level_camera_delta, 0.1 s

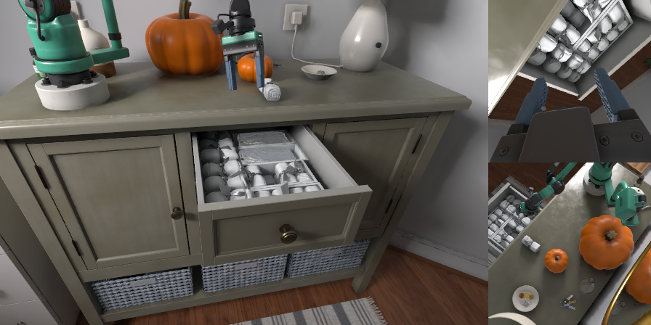R 10 182 564, 12 94 -31, 88 -25 -41, 55. Camera 1233, 2 56 83, 100 -3 0

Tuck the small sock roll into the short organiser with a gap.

R513498527494483501500
